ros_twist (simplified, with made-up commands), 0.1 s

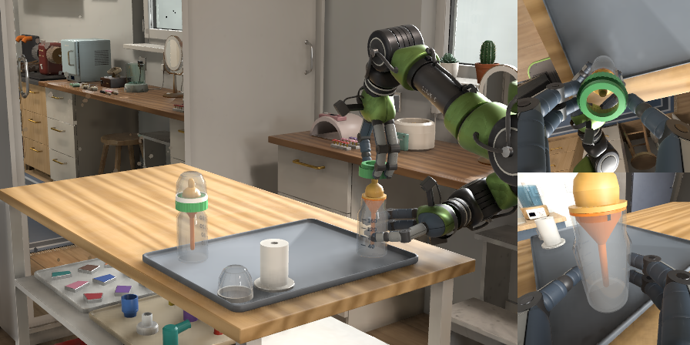R 483 171 49, 55 82 -17, 83 -55 0, 51, tips 0 -33 145, 12 35 146, -12 35 146. L 487 173 175, 0 0 -100, 93 -36 0, 52, tips 0 34 145, 12 -35 146, -12 -35 146. Base. Camera -556 1227 497, 78 -58 -22, -60 -80 0

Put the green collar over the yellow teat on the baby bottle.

right_twist: {linear: {x: 0.000, y: 0.000, z: 0.000}, angular: {x: 0.00, y: 0.00, z: 0.00}}
right_gripper: {position: 0.036}
right_thumb: {thumb_x: 0.000, thumb_y: 0.000, thumb_z: 0.000}
right_index: {index_x: 0.000, index_y: 0.000, index_z: 0.000}
right_middle: {middle_x: 0.000, middle_y: 0.000, middle_z: 0.000}
left_twist: {linear: {x: -0.002, y: -0.005, z: -0.100}, angular: {x: 0.00, y: 0.00, z: 0.00}}
left_gripper: {position: 0.037}
left_thumb: {thumb_x: 0.000, thumb_y: 0.000, thumb_z: 0.000}
left_index: {index_x: 0.000, index_y: 0.000, index_z: 0.000}
left_middle: {middle_x: 0.000, middle_y: 0.000, middle_z: 0.000}
cmd_vel: {linear: {x: 0.000, y: 0.000}, angular: {z: 0.00}}
